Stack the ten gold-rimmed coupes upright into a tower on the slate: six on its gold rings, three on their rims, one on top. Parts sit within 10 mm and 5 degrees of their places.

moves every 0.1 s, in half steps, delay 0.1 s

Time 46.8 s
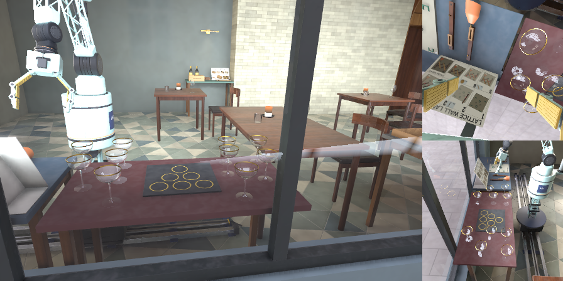C518 R324561521501592462594512532176e318374599

hold
R500496500
R500484500e500484500
R500468500e500466498
R500452498e500452502
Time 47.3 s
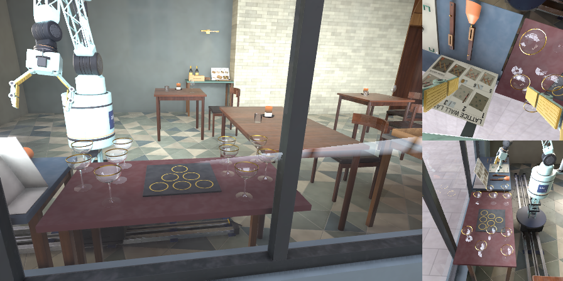C518 R324558521501592461594513532176e318371600

R500444500e499448512
R500448500e498452510
R500454500e500456502
R500460498e500458498
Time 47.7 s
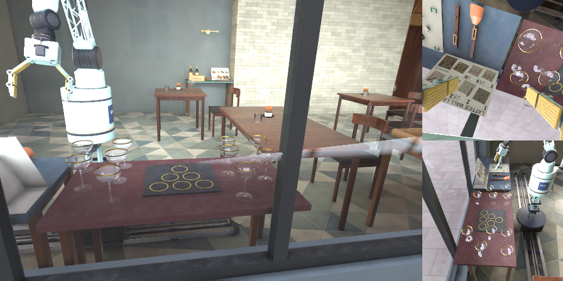C518 R324547521501592462594512532176e318361601

R500458500e500458500
R500460502e500458498
R500460500e500458498
R500464500e502460490
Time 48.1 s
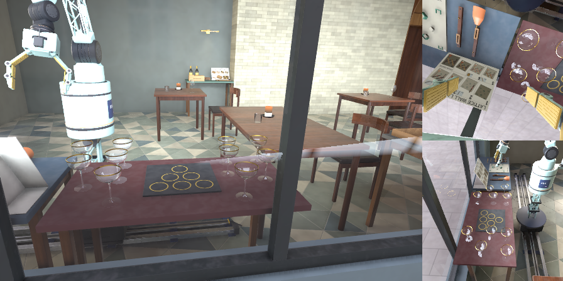C518 R324539521501592462594512532176e318353601

R500476500e501472486
hold
hold
hold
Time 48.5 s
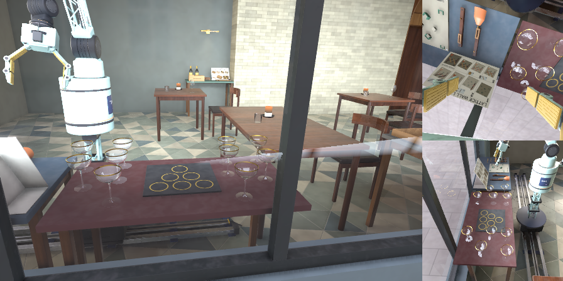C518 R324536521501592462594512532176e318349599

hold
hold
B502500500
R500500500 B508500500
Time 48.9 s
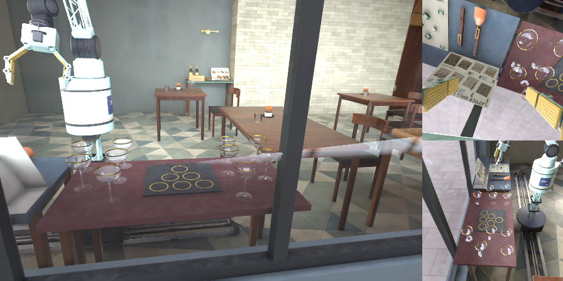C518 R324536521501592462594512532176e318349599

B518500500
B528500500
B537500500
B545500500
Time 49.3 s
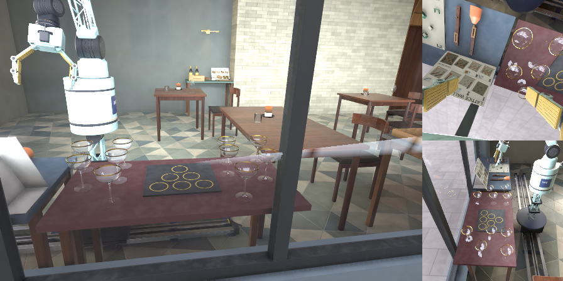C518 R334536523501592462594512532176e328349601

B553500500
B559500500
B563499500
B566499500
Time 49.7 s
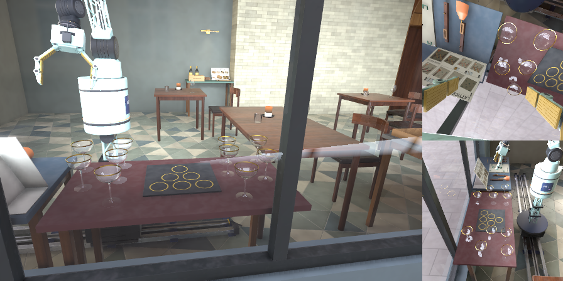C518 R353536526501592462594512532176e344349604

B569500500
B570500499
B569500499
B566500500
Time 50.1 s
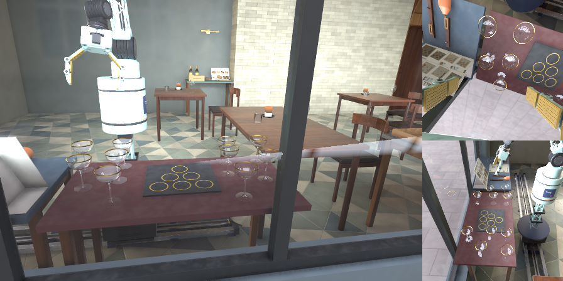C518 R384536532501592461594513532176e379349610

B562500500
B558500500
B552500500
B544500500
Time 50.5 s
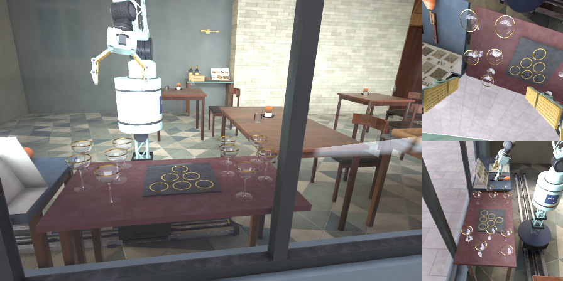C518 R405536536500592461594513532176e397349613

B536500500
B527500500
B518500500
hold
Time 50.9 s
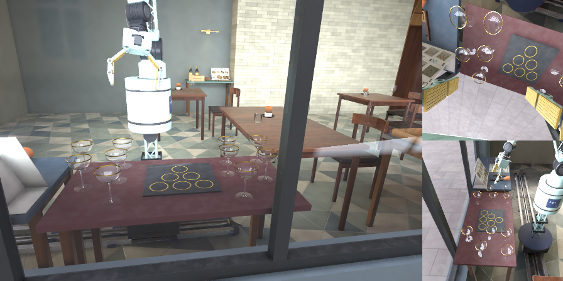C518 R419536538500592461594513532176e413349616

hold
hold
hold
hold
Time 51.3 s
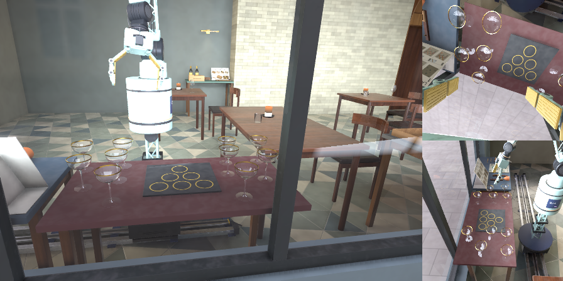C518 R420536538501592462594513532176e414349616

hold
R498504500499492504500
R494510499498482510500
R490522498496464519500
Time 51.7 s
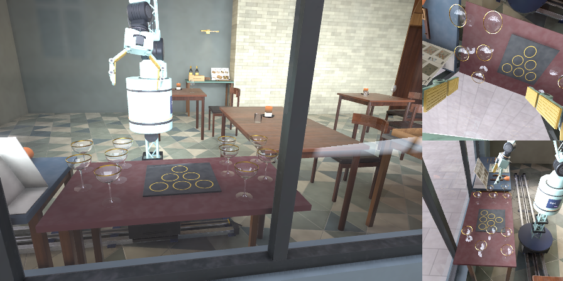C518 R419537538500592461592515537176e415350615

R486530497493450529500
R484534496494440534500
R481536496498436536500
R481536496500436537500
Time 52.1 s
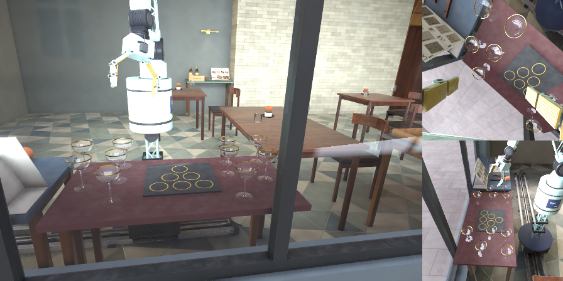C518 R416543537497591458564535569176e415354607

R482536496500436537500
R482534496500434537500
R481534496502434535500
R481534496502436535500
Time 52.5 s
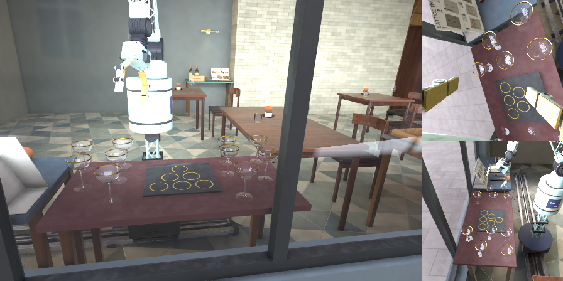C518 R413551536494590456514545588176e415359598

R481534496502436535500
R481536496502434535500
R479538495505434534500
R479540495505434534500
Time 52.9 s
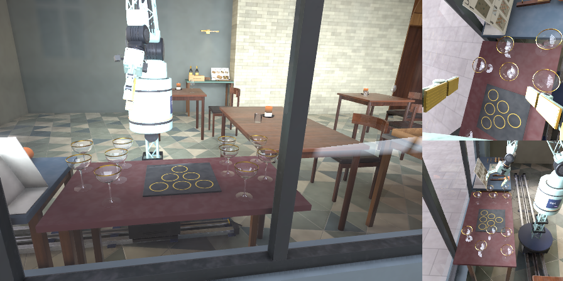C518 R409558535494589455461539583176e413366589

R477542495505434534460
R477548495505434534460
R475556494505434532460
R473566494505436530460
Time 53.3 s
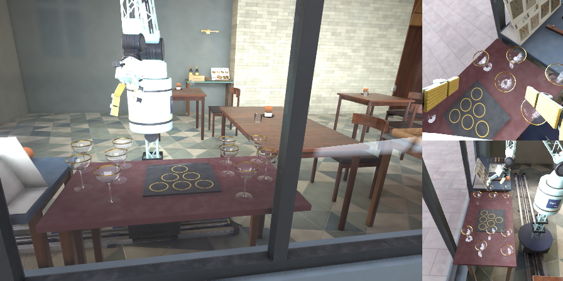C518 R404568534494589455419522554163e408375579

R471572493506438528467
R471574493505446524500
R475574494506456518500
R478566497506470512500
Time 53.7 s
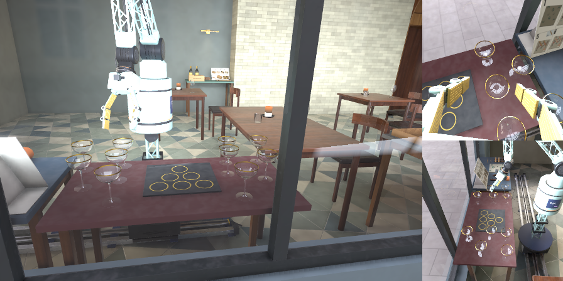C518 R398581533496590457403506522130e403385568

R482556496504480509500
R488538497503488505500
R494524501
R496510501
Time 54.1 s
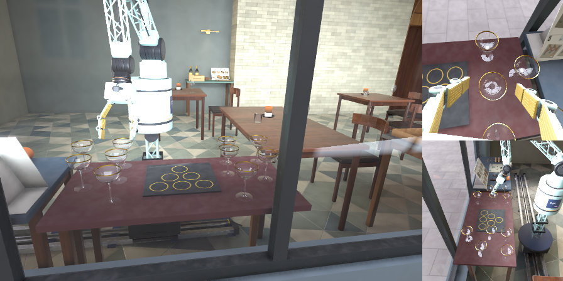C518 R395592532497591459400500508130e397397559

R500502500500500502500
hold
hold
R498514498
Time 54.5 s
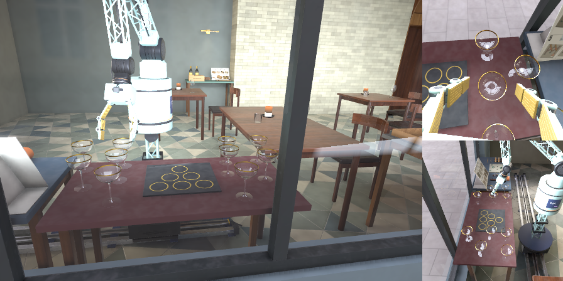C518 R395592532497591459400500507130e397397558

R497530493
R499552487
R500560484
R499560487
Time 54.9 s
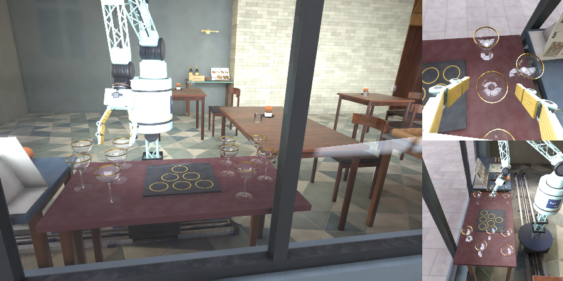C518 R395600530497591459400500508130e397403554

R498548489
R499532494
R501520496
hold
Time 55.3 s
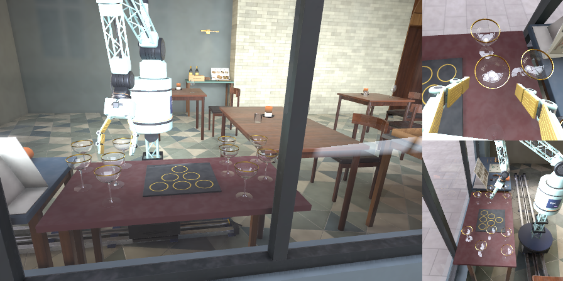C518 R395609528497591459400500508130e396415547

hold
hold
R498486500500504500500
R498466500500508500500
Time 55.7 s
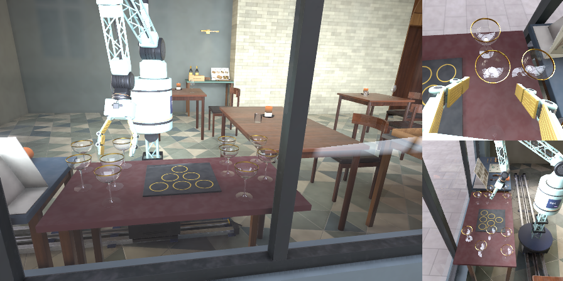C518 R395609528496591459400500509130e397414547

R495438495500518500500
R486422489500530500500
R477426476500538500500
R471440465500538502500
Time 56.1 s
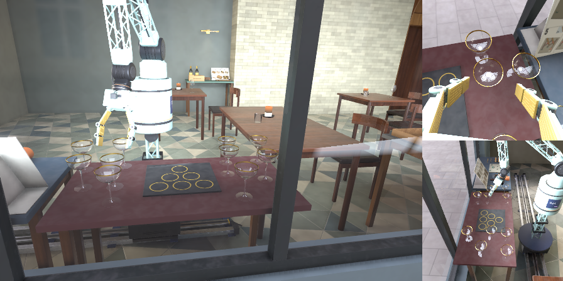C518 R392595526490591460404501527130e400400556

R484452455502534502500
R504460456502530502500
R527474463500524502500
R539496474499518504500
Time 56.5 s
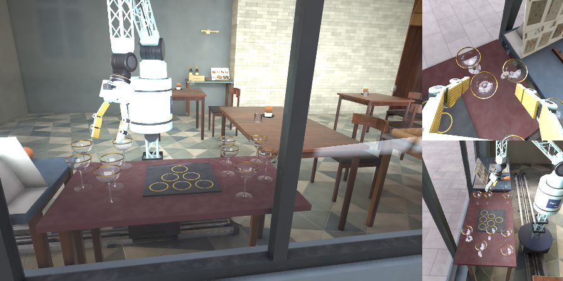C518 R391587518482591463411501545130e404393561

R533524483499514504500
R522542493498514502500
R509542496498510502500
R504528499498506500500
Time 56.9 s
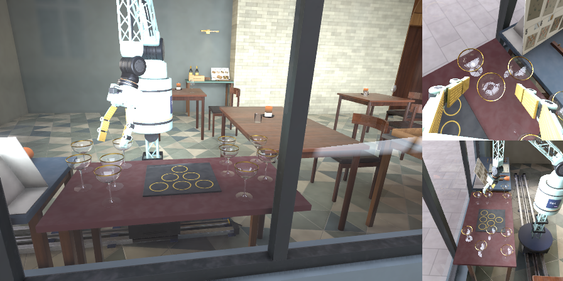C518 R397593515477591465416500555130e415399557

R500512502
hold
R500500500500500500500
hold
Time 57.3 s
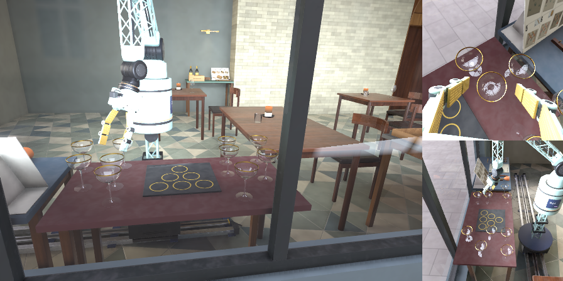C518 R397595515477591465417500556130e416401556

R500500498
R498502498
R498512498
R497524495
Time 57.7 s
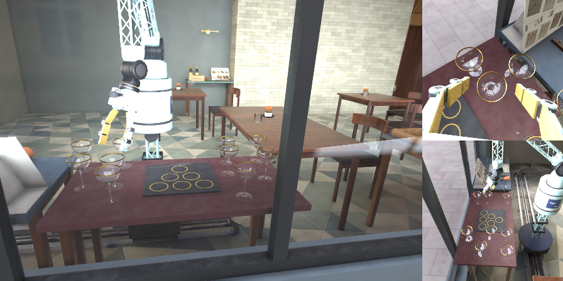C518 R397595515477591465417500556130e416401555

R496542491
R494554488
R494552490
R494544492
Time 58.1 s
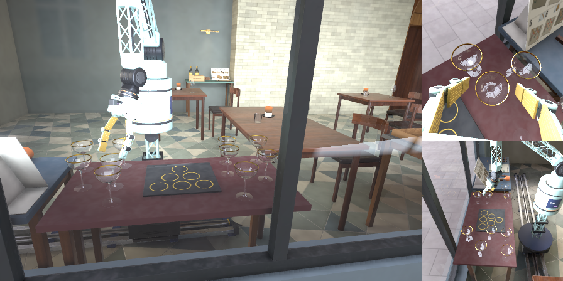C518 R396605513476591465417500556130e415411549

R495526495
R499518496
hold
R500502502
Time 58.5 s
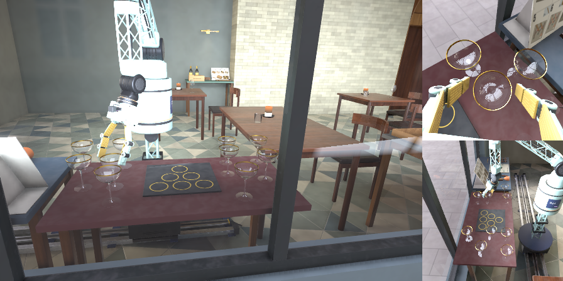C518 R395609512476591465417500556130e415415547

hold
hold
R500500500500500500460
R500500500500500500460
R500500500500500500460
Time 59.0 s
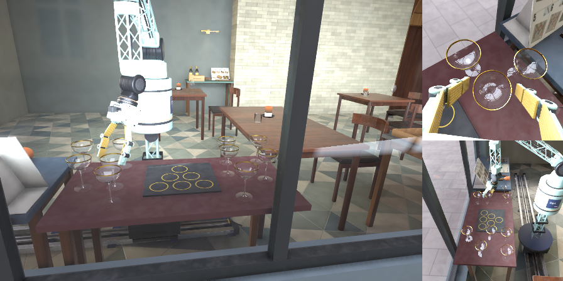C518 R395609512477591465417500556130e414415547

hold
R500500500500500500467
hold
hold
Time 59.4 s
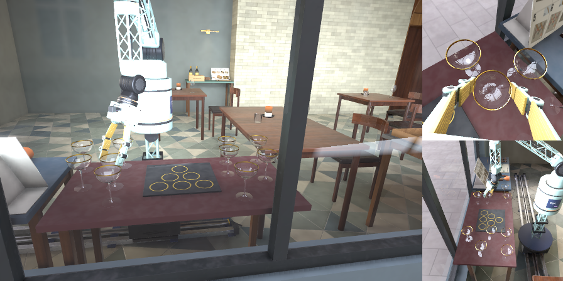C518 R395609512477591465417500556097e414415547

hold
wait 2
R502490500500498500500
R506478501500496500500
R517460506500492500500
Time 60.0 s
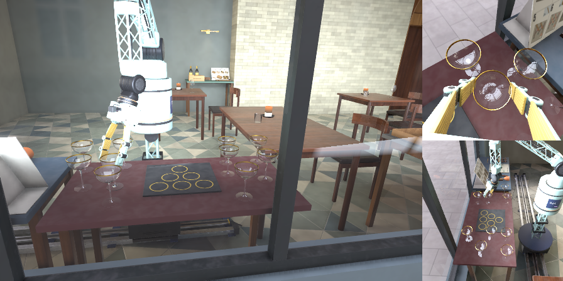C518 R395608512477591465416500555097e414413548

R532448512500486500500
R558450524500476500500
R579460532500468500500
R590474537500464500500
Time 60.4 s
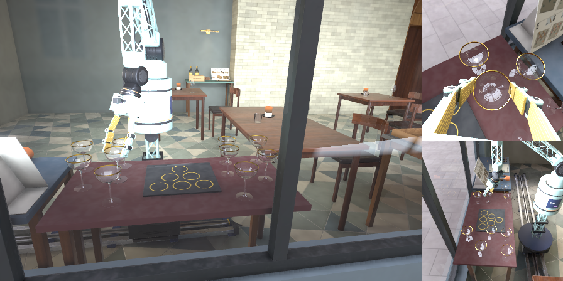C518 R404599516481590462410500544097e420404554

R590482535502464500500
R588488535502462498500
R587488534503462497500
R585488534501462496500
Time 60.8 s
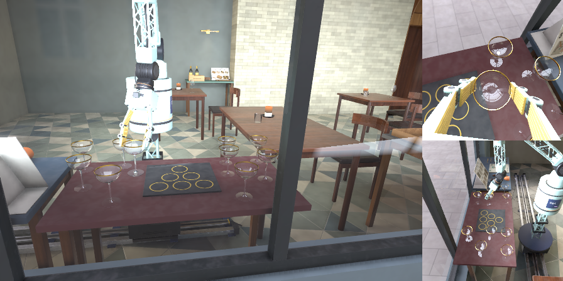C518 R420595522489590459403498523097e429401557

R585486534501462496500
R587488532501460496500
R587492534503462497500
R583502533503464497500
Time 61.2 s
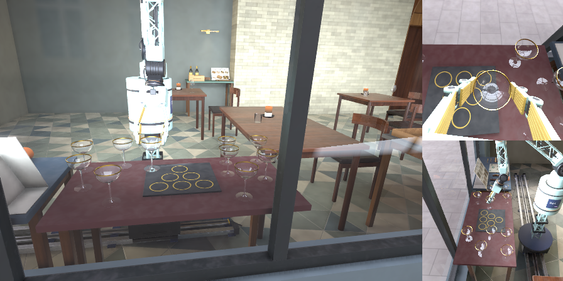C518 R437593529500590457400498496097e438398561

R575518530501468496500
R554534523501476496500
R532544513501484496500
R513538505
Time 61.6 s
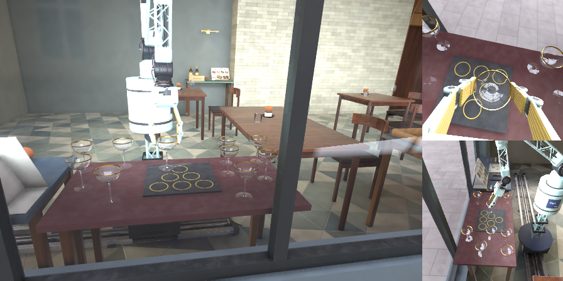C518 R453597536510591459403499474097e448404560

R504526501500494498500
R500512500
hold
hold
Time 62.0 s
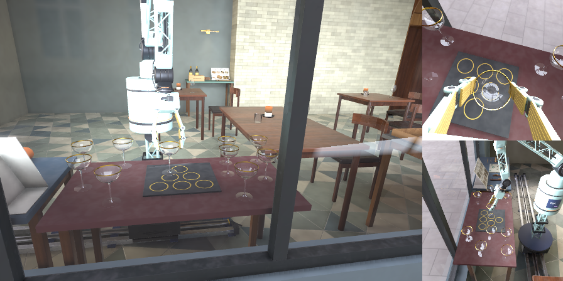C518 R454602536512591459405500470097e448408557

hold
R498504500
R498510500
R500516500
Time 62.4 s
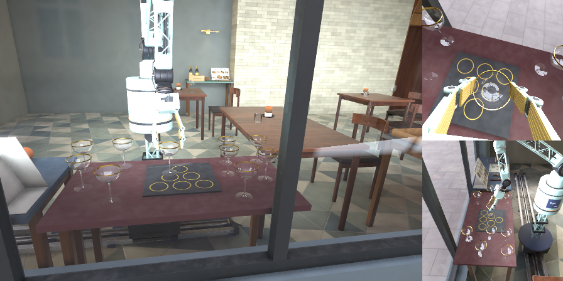C518 R454602536512591460404500470097e448409556

R500520500
R500520500
R498516500
R500510500
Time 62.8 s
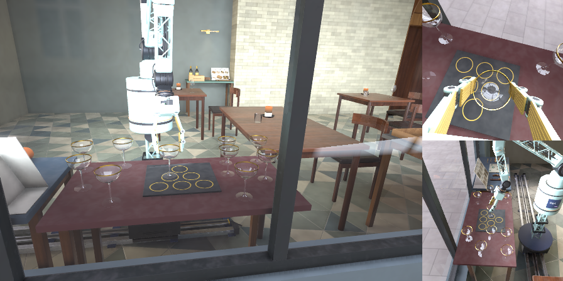C518 R454606536512591459404500470097e448412554

R500504500
hold
R500500500
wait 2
R500500502500500500533
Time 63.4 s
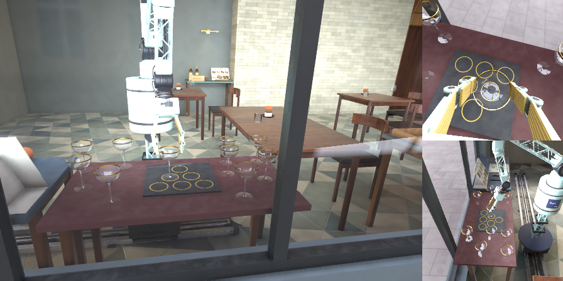C518 R454607536512591459404500470097e448414553

hold
R500500500
hold
hold
hold
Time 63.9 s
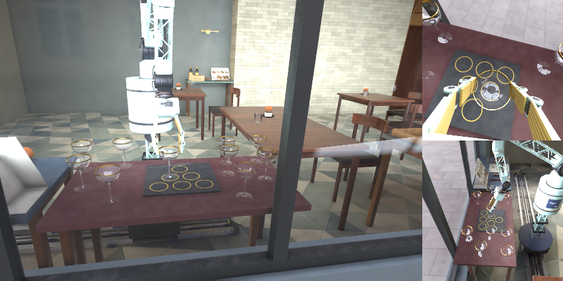C518 R454607536512591459404500470097e448414553

hold
hold
hold
hold
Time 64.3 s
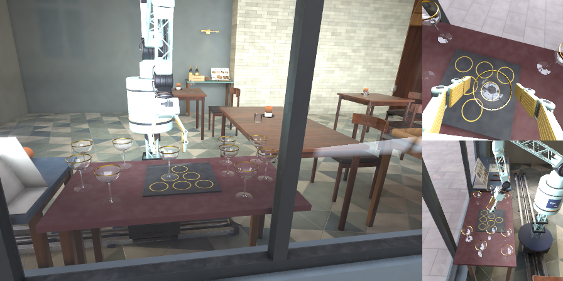C518 R454607536512591459404500470130e448414553

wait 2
R500486500
R504468501
R517444506502500500500
R535430510502498500500
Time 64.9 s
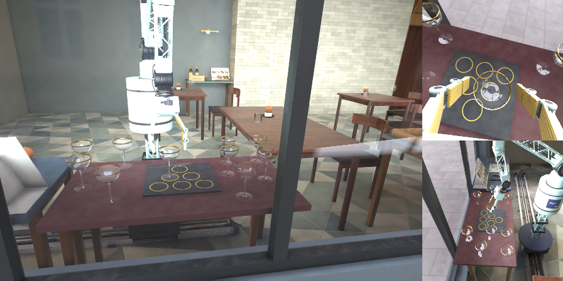C518 R454604536512590459404500470130e448411555

R560434518502492500500
R582448525504488501500
R600468527504486501500
R608480531504486501500
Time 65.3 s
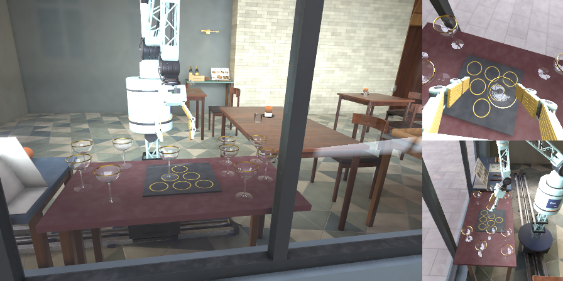C518 R465592539514591461406500466130e455397568

R608486531504486501500
R608488531504486501500
R608486531504486501500
R610486531502486498500
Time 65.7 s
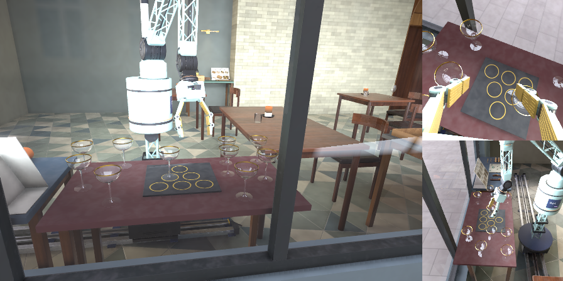C518 R490588546516592465410499457130e475392583

R608486529502486498500
R606490529502486498500
R598502529504486499500
R587516524502488498500
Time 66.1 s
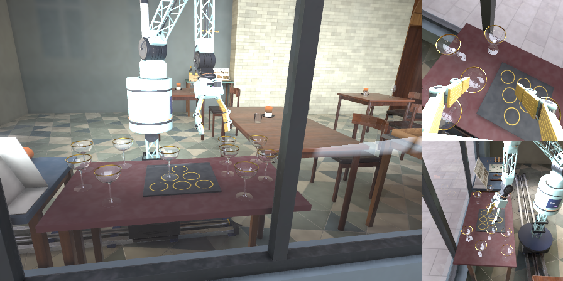C518 R512585552518593468414499449130e488390593

R562534516502492498500
R537542510
R516538504
R504528499501498496500
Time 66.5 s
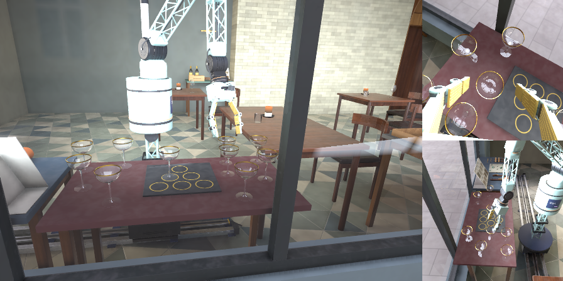C518 R523592556518594470416499445130e496397594

R500512500
hold
hold
hold
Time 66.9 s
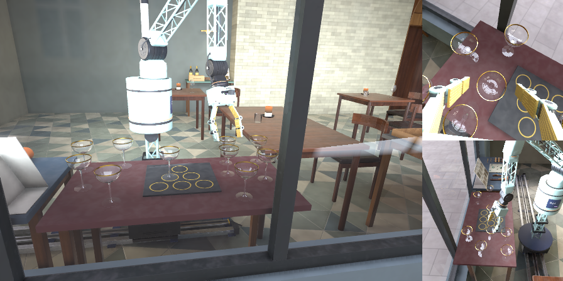C518 R524595556520593470417500444130e496399592

hold
hold
R498500498
hold
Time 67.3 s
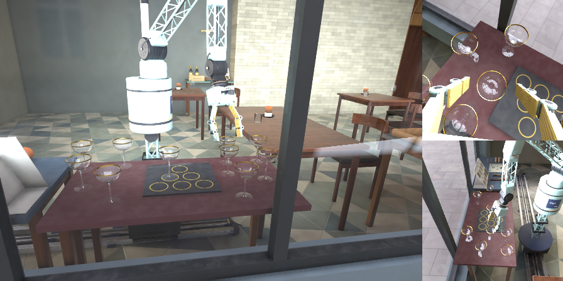C518 R523595555520593470417500444130e496399592

hold
hold
R502512498
R503526497
R505544495
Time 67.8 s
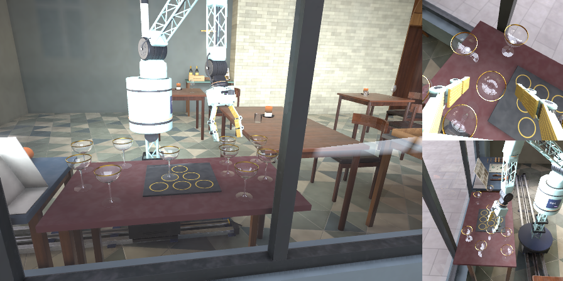C518 R523595555520593470417500444130e496399591

R506554493
R506552493
R506544493
R503526497
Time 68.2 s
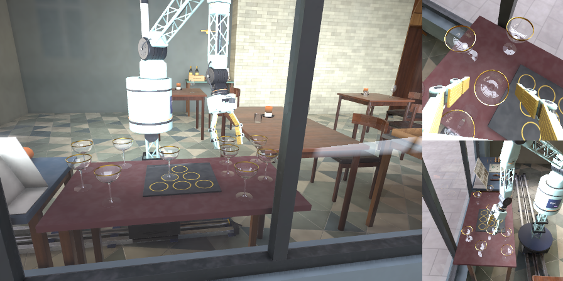C518 R525606554520594471417500444130e501411586

R500516498
R500508498
hold
hold
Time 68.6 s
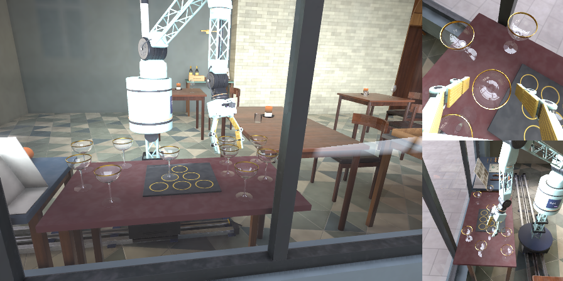C518 R525610553520593470417500444130e502413585

hold
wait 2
R500500500500500500460
R500500500500500500460
R500500500500500500460
